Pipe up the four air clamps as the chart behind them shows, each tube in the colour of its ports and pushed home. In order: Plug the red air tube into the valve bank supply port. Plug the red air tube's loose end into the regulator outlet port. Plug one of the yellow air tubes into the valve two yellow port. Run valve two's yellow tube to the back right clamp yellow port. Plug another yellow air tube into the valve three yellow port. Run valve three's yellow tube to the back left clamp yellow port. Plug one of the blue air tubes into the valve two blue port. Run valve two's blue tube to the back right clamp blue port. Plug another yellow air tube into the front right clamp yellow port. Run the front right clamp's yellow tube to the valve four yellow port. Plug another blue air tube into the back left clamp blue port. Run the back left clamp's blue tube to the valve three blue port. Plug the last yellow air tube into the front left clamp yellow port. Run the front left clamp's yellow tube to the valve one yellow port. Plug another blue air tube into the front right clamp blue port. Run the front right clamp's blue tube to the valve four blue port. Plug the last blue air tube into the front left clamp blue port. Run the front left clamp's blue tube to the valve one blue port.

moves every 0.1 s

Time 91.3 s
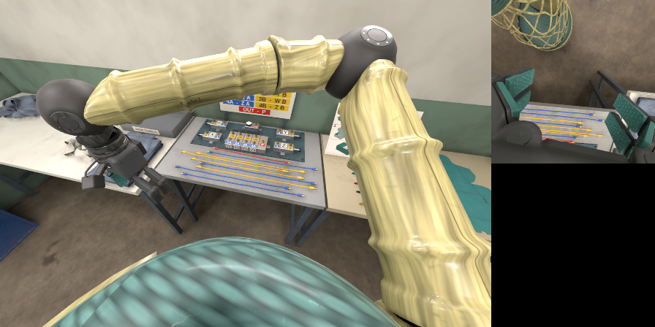C549 R434597309500600500408500539112e551532336 E524549

hold
B500500502
B499500506
B499500512
B499500518
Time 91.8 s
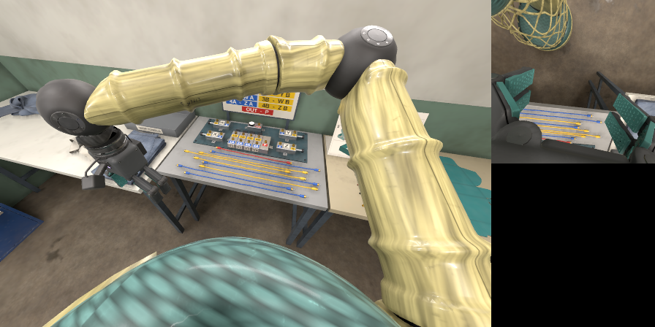C549 R434597309500600500408500539112e552532336 E524549

B498500524
R499500500 B497500529
B497500535
B496500541
R500500500 B496500546
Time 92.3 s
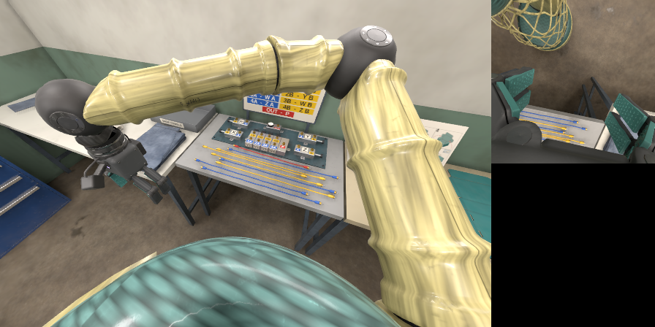C549 R434597309500600500408500539112e553532335 E524549

B496500550
B495500554
B494500559
R499500499 B494500564
B494500568
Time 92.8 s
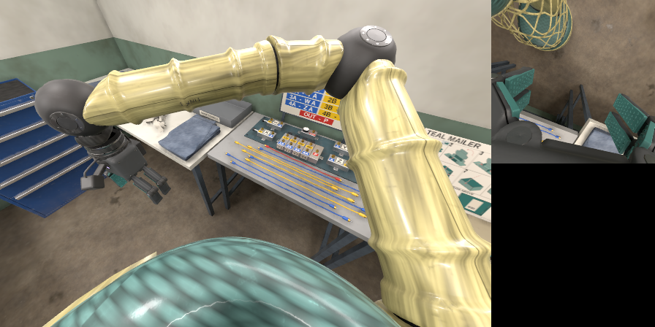C549 R433597309500600500408500539112e554532335 E524549

B494500572
B494499573
B493499576
B493499579
B493499580
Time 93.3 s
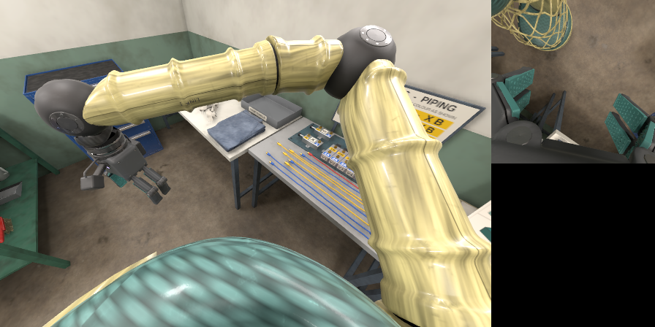C549 R433597309500600500408500539112e555532334 E524549

B492499582
B492499583
B493499584
B493499584
B492499585
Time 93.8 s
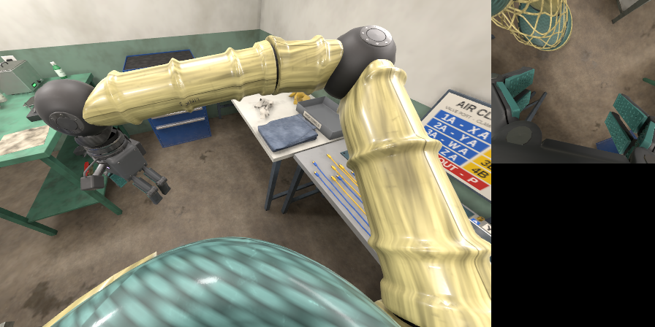C549 R433597309500600500408500539112e555532334 E524549

B492499584
B493499582
B493499580
B493499580
B493499578
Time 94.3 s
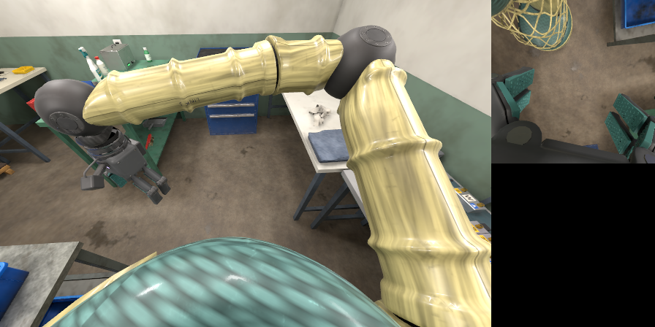C549 R433597309500600500408500539112e555532334 E524549

B493499576
B494499572
B495499568
B495499565
B494499562
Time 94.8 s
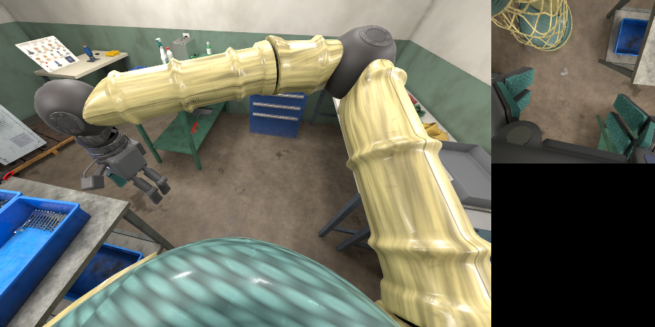C549 R433597309500600500408500539112e554532335 E524549

B495499557
B496499552
B496499548
B496499543
B497499537
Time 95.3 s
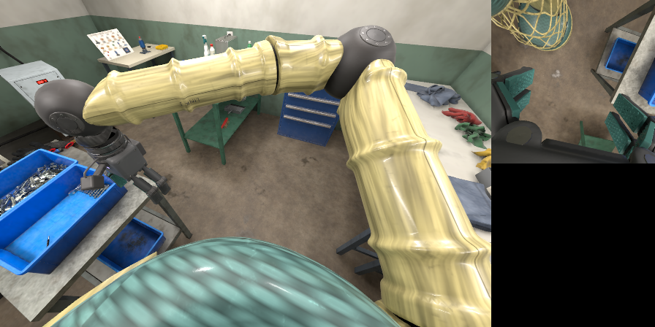C549 R433597309500600500408500539112e553532335 E524549

B497499532
B498499526
R501500500 B499499521
B499499515
R501500501 B499499509
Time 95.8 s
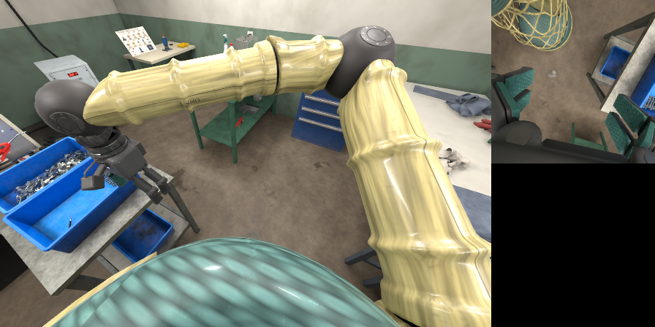C549 R434597309500600500408500539112e552532336 E524549

B501499503
B505499496
B512499488
B521499480
B529499474
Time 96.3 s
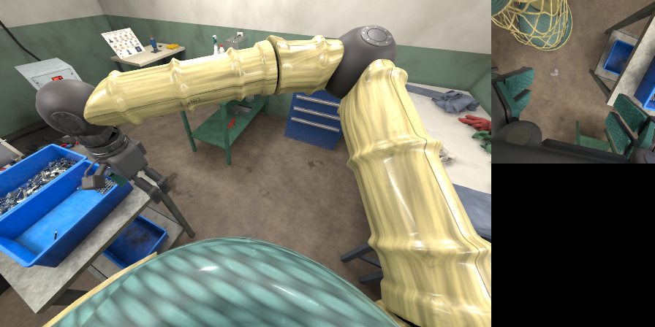C549 R434597309500600500408500539112e550532335 E524549

R502500502 B536499468
B543499461
B550498454
B556498445
B559497441
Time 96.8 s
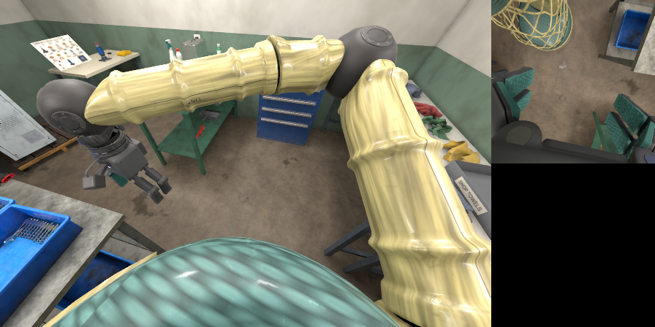C549 R434597309500600500408500539112e548532334 E524549

B563497436
R501499499 B567497433
B568496429
B569496427
B568496430
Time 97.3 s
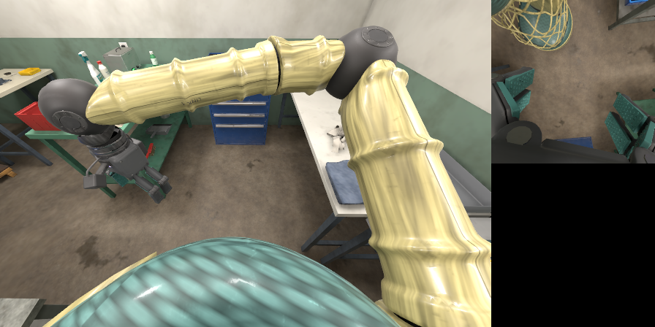C549 R434597310500600500408500539112e547532333 E524549

B567496429
B564496432
B561496436
B557497439
B552497446
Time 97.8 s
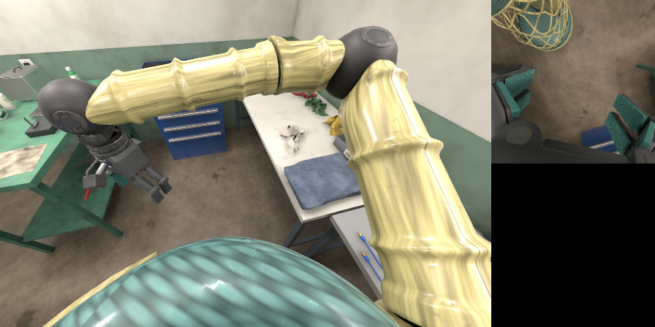C549 R434597310500600500408500539112e548532334 E524549

B546498452
B538498460
R498499497 B532499467
B524499476
B516499484
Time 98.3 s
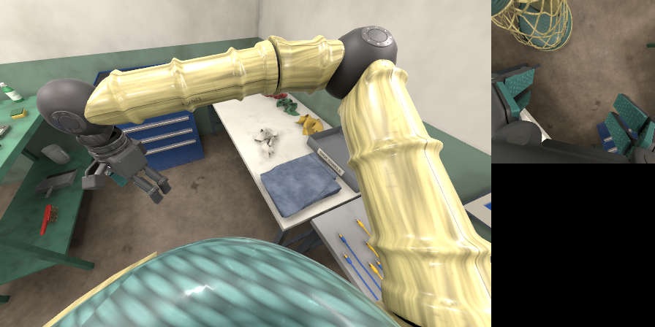C549 R434597309500600500408500539112e550532335 E524549

R498500498 B508499492
B500500494
B493500483
R500500499 B487500468
R502499499 B482500454
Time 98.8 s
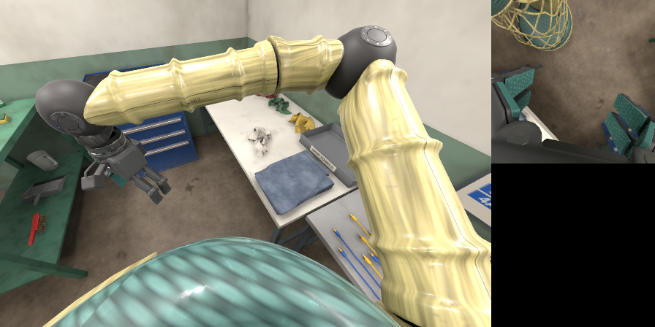C549 R434597309500600500408500539112e550532337 E524549

R502499500 B478501443
B474501433
B470502427
R500500499 B469502422
B468502421
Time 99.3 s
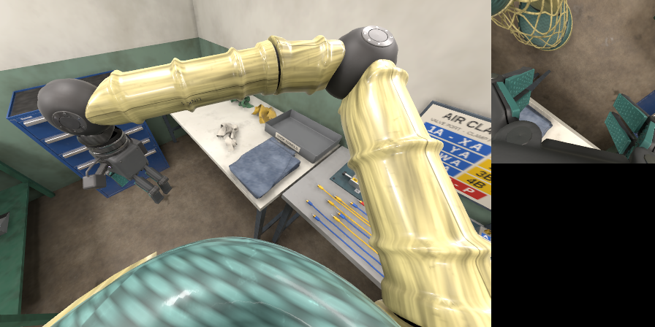C549 R434597310500600500408500539112e549532339 E524549

B468502422
B470502425
B472502430
B475502439
B480502451
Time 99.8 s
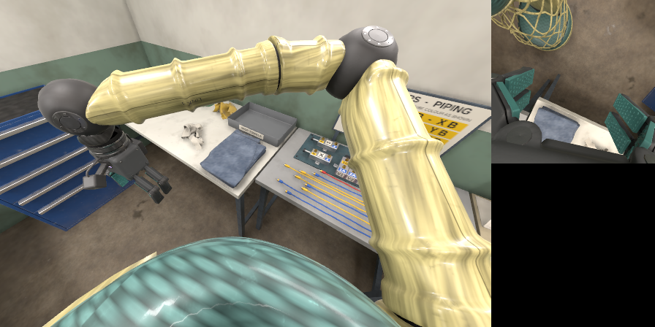C549 R434597310500600500408500539112e550532338 E524549

B485501464
R499500500 B491501479
hold
R499500501
R499500501
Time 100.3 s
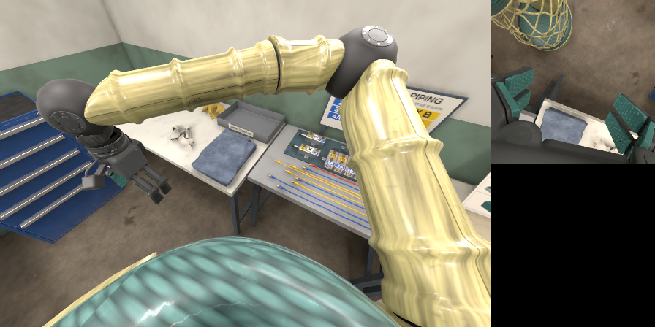C549 R434597309500600500408500539112e552532336 E524549

hold
R500500499
hold
hold
hold
hold
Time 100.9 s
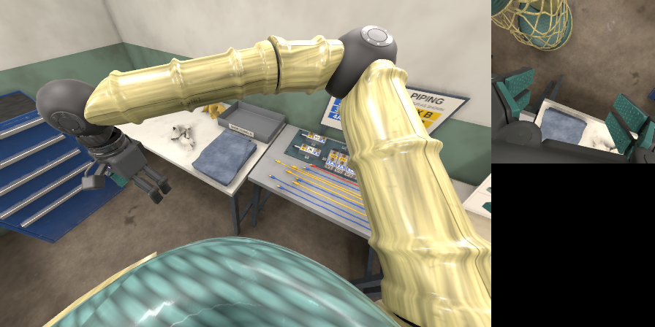C549 R434597309500600500408500539112e552532336 E524549

B500500500 E497499
E479493
E449483
E415471
E390463
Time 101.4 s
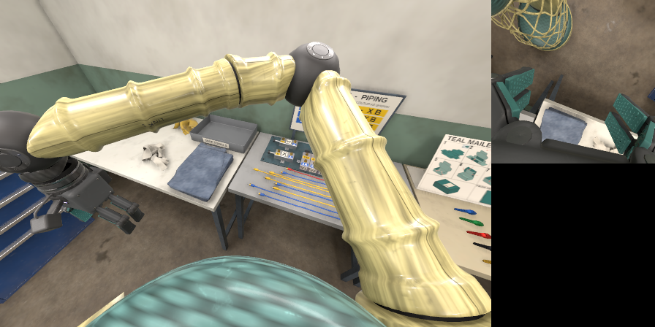C544 R417598290500600500401500516112e526533344 E510544

E380460
E389462
E415471
hold
hold
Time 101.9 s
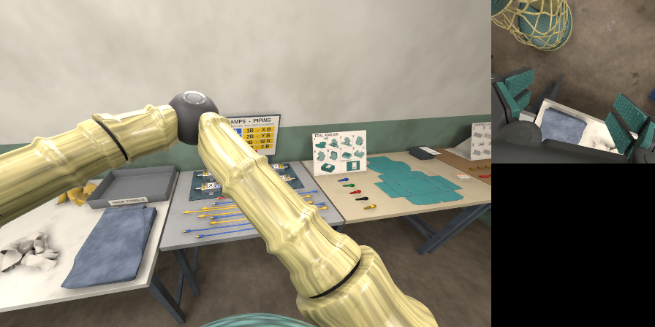C535 R399601243500600500405500468112e471536341 E482535

hold
hold
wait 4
R499500500
R497502502501500502500
R494503503501500503500
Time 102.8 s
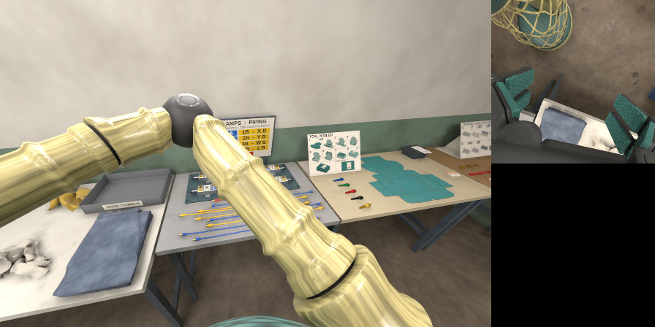C535 R399602242499600501406499467112e469536340 E482534

R492504505501499504500e503494499
R489506507502499506500e504491499
R486507509503499508500e504491499
R483507510503498509500e504490498
R481507512504497510500e505488497
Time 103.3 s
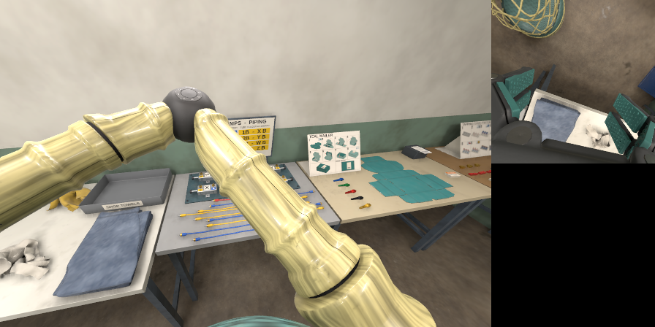C535 R392605246487599504407489465112e471533340 E482534

R479507514505496511500e506486497
R478506516505495512500e507485497
R476505519506494513500e509484498
R475503520507492514500e509483497
R474501521508491515500e510481496
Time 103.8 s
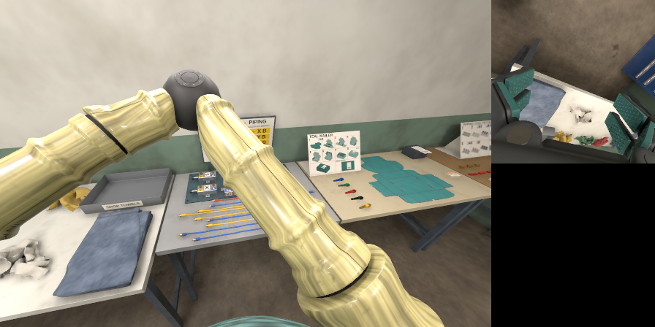C535 R379609255464592512416473453112e475524338 E482534

R475499521509489515500e511480495
R477498521510487515500e512479494
R478496522510485514500e513477493
R480494522511484514500e514476493
R483493521512482513500e515476492
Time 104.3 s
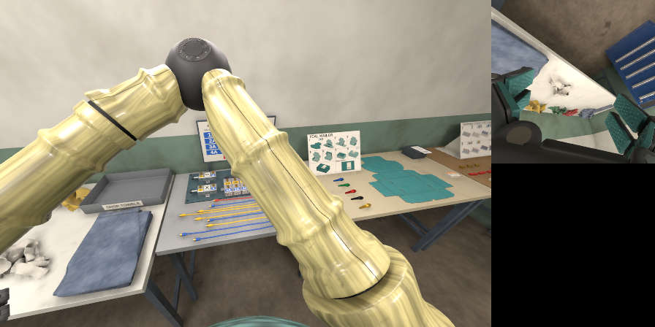C535 R365608267437576514440464428112e481513335 E482534

R488493518513480511500e515476491
R492493517514479510500e516476490
R497494517515478508500e517476489
R502496516516476506500e517475488
R508498516517475503500e518475487
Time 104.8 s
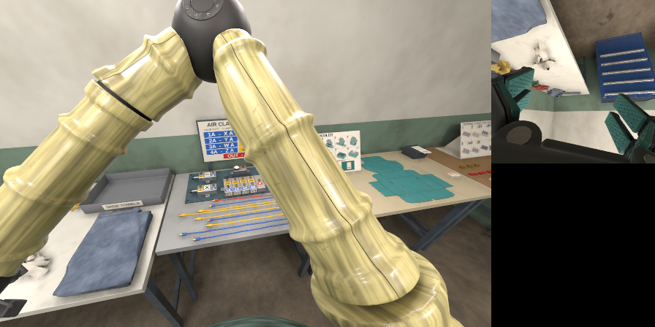C535 R362604276421562503481480404112e490499329 E482534

R515501516517475500500e519475486
R521504517517475498500e519475484
R527506519518474496500e519475483
R534509522518475493500e520475481
R540511527519476490500
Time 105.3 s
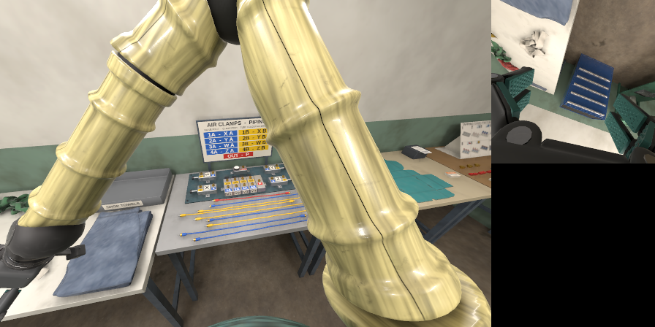C535 R374607287427567486530513405112e501486321 E482534

R545511533518477488500
R549511539517479486500e520479482
R553511548516482484500e519481482
R556508558515486482500e520484486
R558505568514490480500e519488491
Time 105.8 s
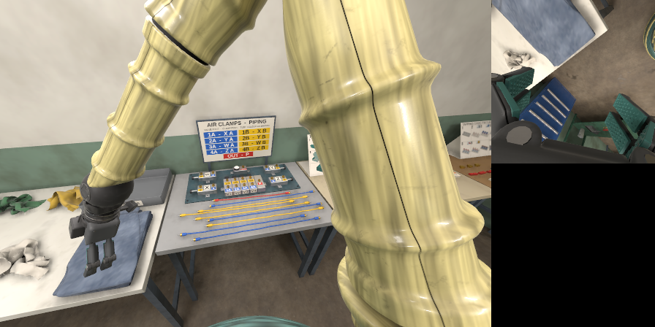C534 R402613311453587488567526431112e513476315 E482534

R560503579512495479500e518492497
R563501588511501478500e517497503
R568499595510505477500e516500508
R573497596510508477500e515503511
R577494594510511478500e514504514
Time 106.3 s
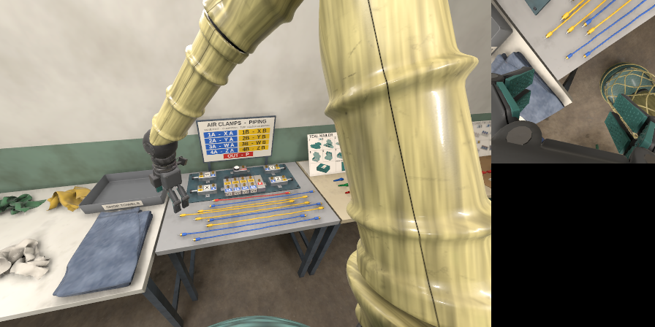C535 R438613360491599506574511434112e525476320 E482534

R581492589510513478500e513506514
R586489584510514477500e512507514
R588487577510515477500e511507513
R588484568510515478500e510507513
R587481560510515478500e509507512
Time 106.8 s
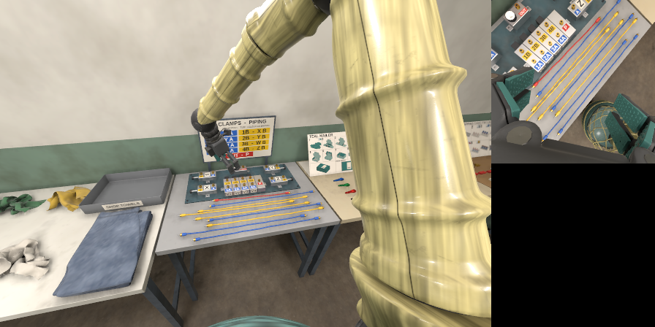C535 R484607405533592519557497418112e535480329 E482534

R583479551510514479500e508507511
R579478543509513480500e508507510
R574477536508512481500e508507510
R568477530508512482500e507507509
R560478524507511484500e506506508
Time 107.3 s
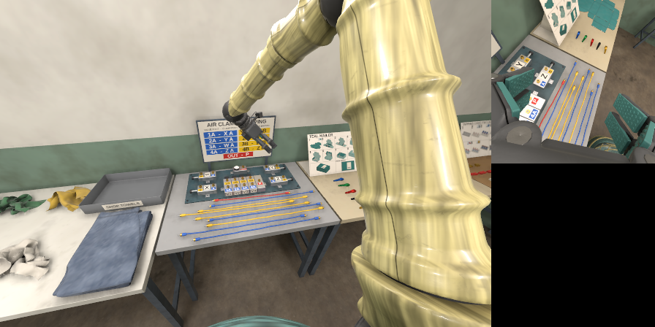C535 R527594428567571520533495406112e542483335 E482534

R552479519506509486500e505505507
R544481515506508487500e504505506
R538484511505507489500e503505506
R530487508504505491500e503504505
R522490505503504493500e502503504
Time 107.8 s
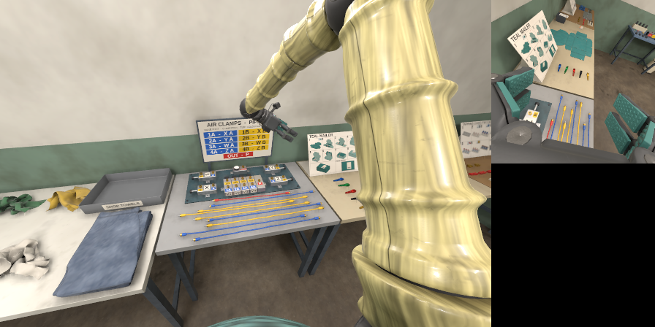C535 R551584437583553515518498402112e546486338 E482534

R515493503502503495500e500503503
R508495502502502497500e499502502
R502498501
hold
hold
hold
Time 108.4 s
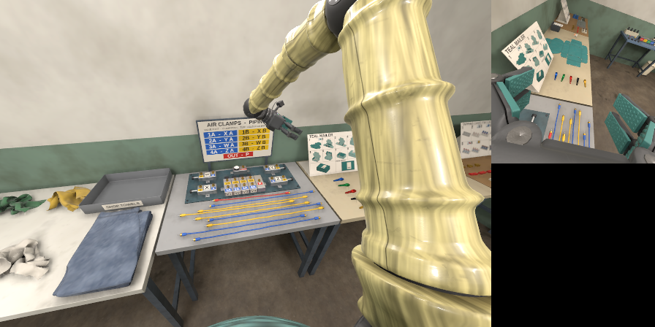C535 R556582438586549513515500401112e547486339 E482534

hold
R498518499500500499460
R496535499500500499460
R498539500499500500460e496516516
R502534500500500500460e501514515
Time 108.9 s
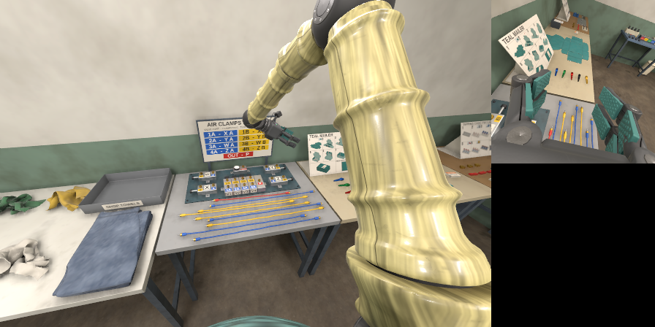C535 R556595437587548513515500401071e544491343 E482534

R508530499500500500460
R508526500500500500460
R504516500500500500471
hold
R500499499
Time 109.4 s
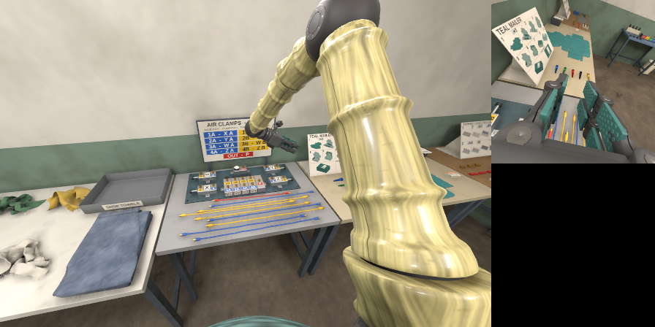C535 R558605438587548513515500401027e543496348 E482534

hold
hold
hold
R499501500
R500503499e503504500
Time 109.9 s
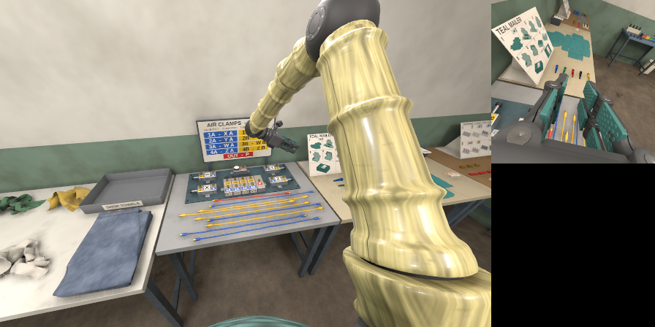C535 R558605438587548513515500401027e543496349 E482534

R500508500e503509499
R500514500e501514499
R499518500e500518499
R499522500e500521500
R500525500e499523501
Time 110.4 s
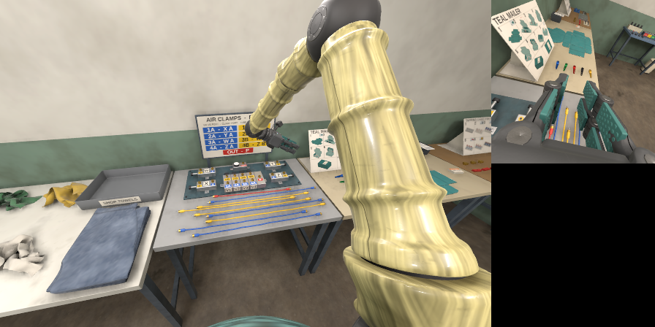C535 R558605438587548513515500401027e544495349 E482534

R500525500e498522501
R500523499e499521500
R499519499e501519499
R499519500e501520499
R500520500e500520500
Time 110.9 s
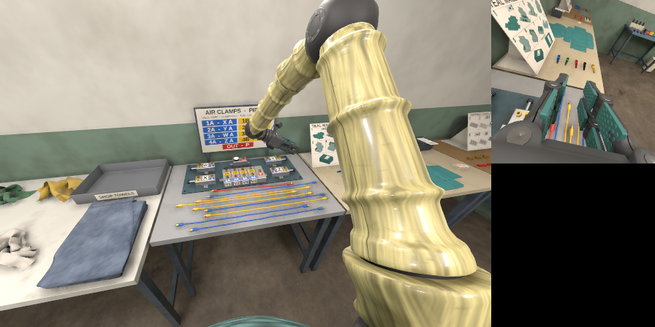C535 R558606438587548513515500401027e544496350 E482534

R500520500e500519500
R500519500e500518499
R500518500e500519499
R500519499e501520499
R499521500e501520499
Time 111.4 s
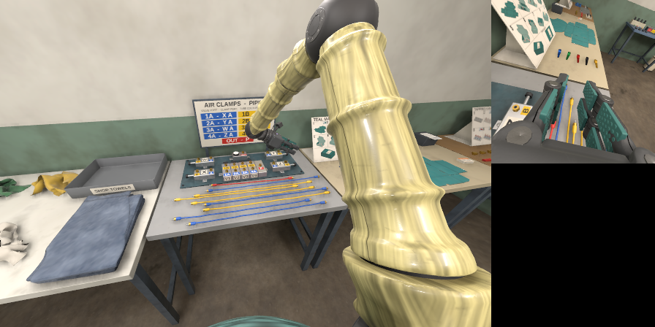C535 R558606438587548513515500401027e544496349 E482534

R499520500e500520499
R500519500e500519499
R500520499e500520499
R500520499e501520499
R500521500e501521500
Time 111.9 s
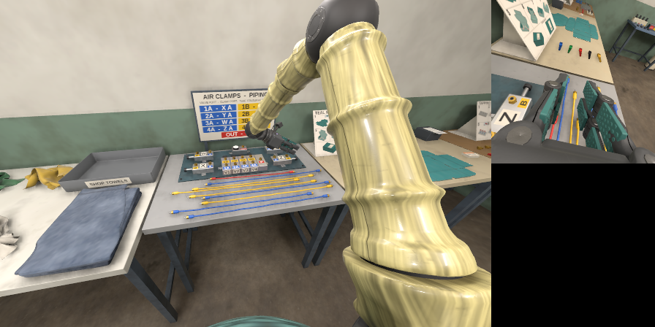C535 R558606438587548513515500401027e544496349 E482534

R500521500e500520500
R499518500e500519499
R499519500e500519499
R500520500e500520500
R500519500e500519499
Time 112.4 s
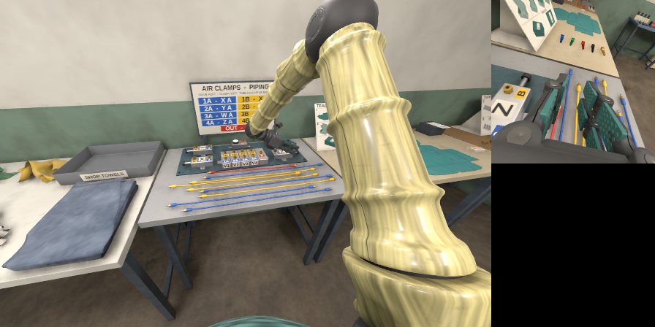C535 R558606438587548513515500401027e544496349 E482534

R500515500e501517497
R500511499e502514497
R500506499e502508498
hold
hold
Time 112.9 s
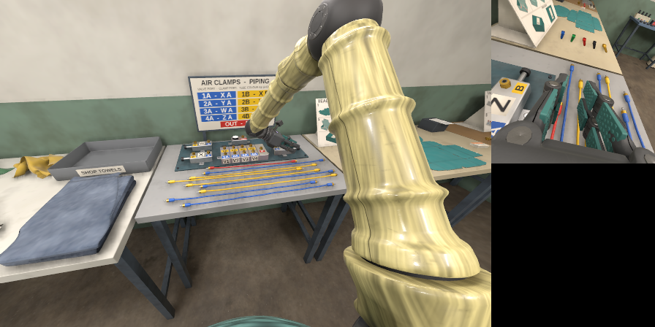C535 R558604438587548513515500401027e544496348 E482534

R496496500500499501515
R494493500
R496494499
hold
R500500500
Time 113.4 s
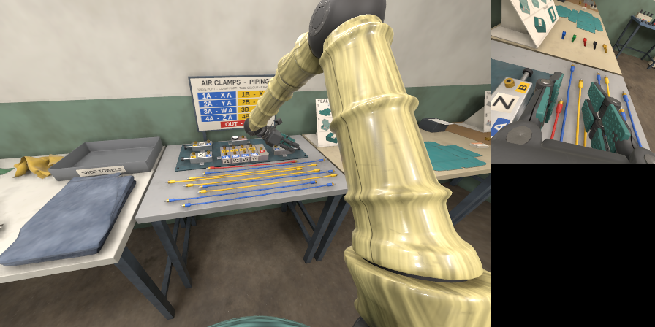C535 R557602438586549514516500401042e544495347 E482534

hold
hold
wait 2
R503515503500500500492
R506531506500499500485
R508539509e499522519
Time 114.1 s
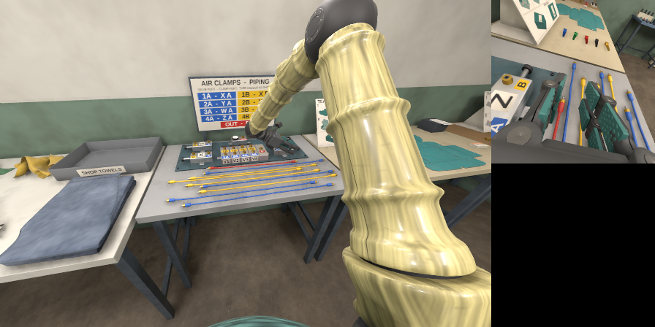C534 R558609439586549514516500401026e543498351 E482534

R507534507500499499500e500521517
R504520503
R500506501
hold
hold
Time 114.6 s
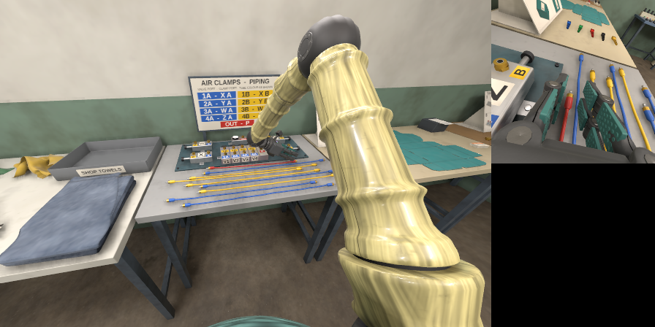C534 R560618441586548515517500401027e543504356 E482534

R505506502492499499493
R509511503485499499500
R509514503488500499500
R506511501494500499500
R502505500
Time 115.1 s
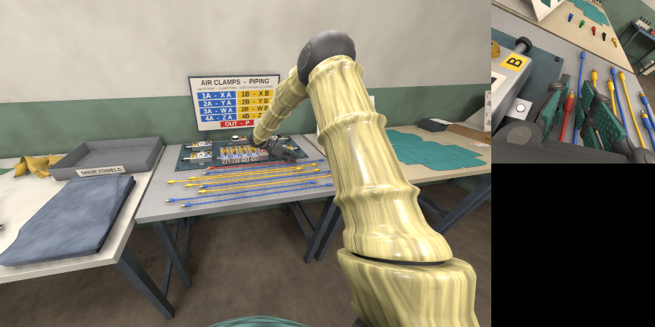C535 R563623442587548507517483403020e544510359 E482534

hold
hold
R500501501500500500496
R500500502
R500500503501500500500
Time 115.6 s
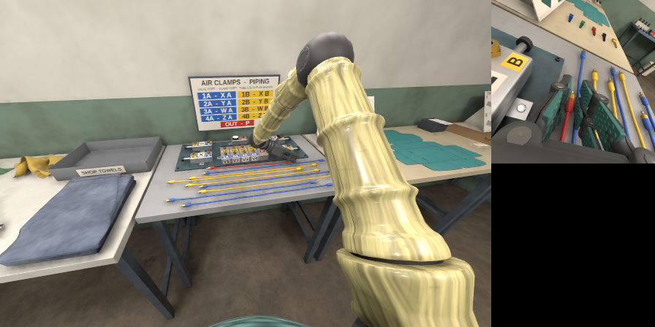C535 R563623443587548507517483403016e544510360 E482534

R499500503504500501500
R499501501508500502500e503496498
R500503499510500502500
R501504498510500502500
R500505499508500501500
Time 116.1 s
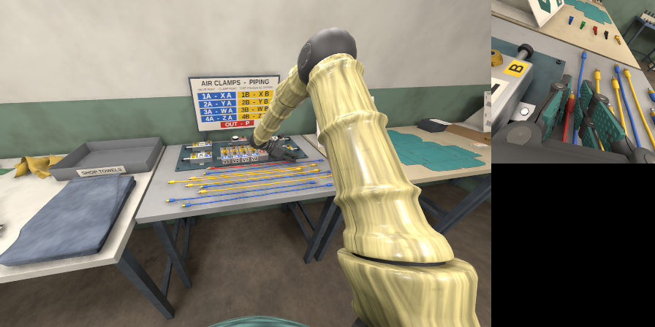C534 R563623444586548513517496402016e544508359 E482534

R500506500
hold
hold
R501504498501500502503
R501502496501500502511
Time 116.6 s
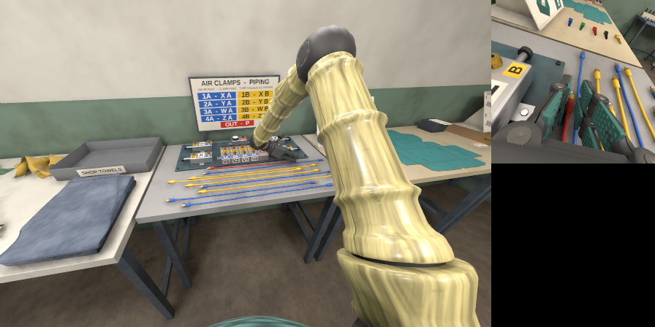C534 R563623443586548515517499402018e544507358 E482534

R501501495501500501500
R501501495501500501504
R501500496
R501499497
R500497499
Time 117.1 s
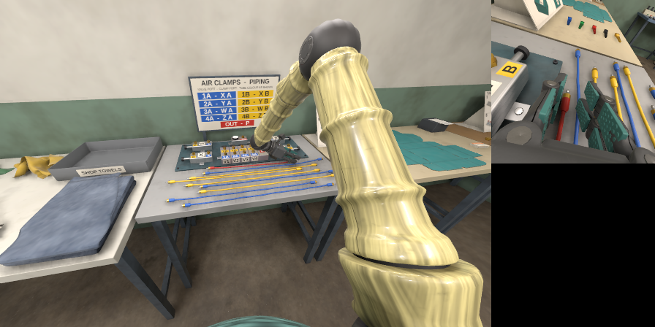C535 R564623441586549516518500402031e544506357 E482534

R500496501500500500488
R499497503
R499499504
R499503503e502504503
R500506501e502505504
